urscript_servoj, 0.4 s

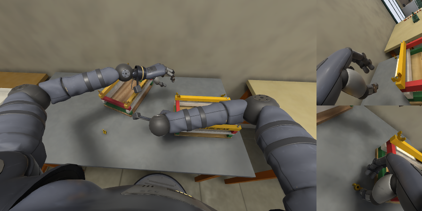R joints 72 8 -106 111 34 -98 118, 411 40 58, -1 0 -100, 99 -16 0, 32, tips 15 23 124, 24 70 125, 6 70 125, -10 40 66, -21 39 59. L joints 65 48 -78 101 101 -17 -30, 577 47 199, 28 -50 -82, -41 71 -57, 30, tips 15 -25 124, 24 -69 125, 7 -69 126, -10 -40 66, -22 -39 60. Torso joints 742. Base. Camera 122 14 624, 58 11 -81, 18 -98 0
servoj([1.2548, 0.1407, -1.8503, 1.9401, 0.5909, -1.7036, 2.0550]) # right
rq_move(170) # right
set_thumb([0.015, 0.023, 0.124]) # right
set_index([0.024, 0.070, 0.125]) # right
set_middle([0.006, 0.070, 0.125]) # right
set_ring([-0.010, 0.040, 0.066]) # right
set_little([-0.021, 0.039, 0.059]) # right
servoj([1.1269, 0.8316, -1.3547, 1.7558, 1.7651, -0.2937, -0.5289]) # left
rq_move(176) # left
set_thumb([0.015, -0.025, 0.124]) # left
set_index([0.024, -0.069, 0.125]) # left
set_middle([0.007, -0.069, 0.126]) # left
set_ring([-0.010, -0.040, 0.066]) # left
set_little([-0.022, -0.039, 0.060]) # left
set_torso([0.742])
set_base([0.000, 0.000, 0.0000])

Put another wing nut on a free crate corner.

servoj([1.1906, 0.1244, -1.8992, 1.8973, 0.5221, -1.6782, 2.0806]) # right
rq_move(169) # right
servoj([1.1261, 0.8312, -1.3542, 1.7545, 1.7664, -0.2942, -0.5306]) # left
set_little([-0.021, -0.039, 0.060]) # left
